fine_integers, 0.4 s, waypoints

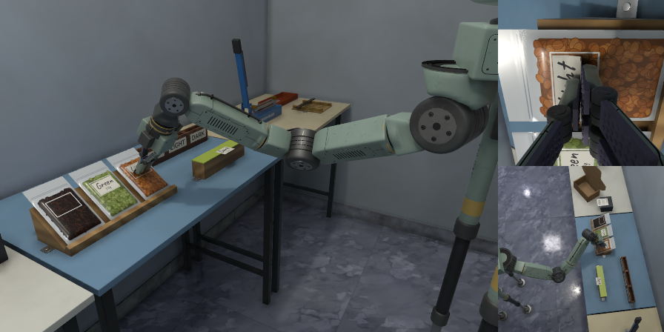R 941 -1 91, 55 -11 -83, -81 17 -56, 0. Base. Camera 377 769 484, 29 -87 -40, -95 -32 0
94116,-130,9149,-16978,20893,-6398,0,0,0,0

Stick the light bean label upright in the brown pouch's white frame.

94487,-215,8321,-17103,21014,-6125,0,-3,-11,-1
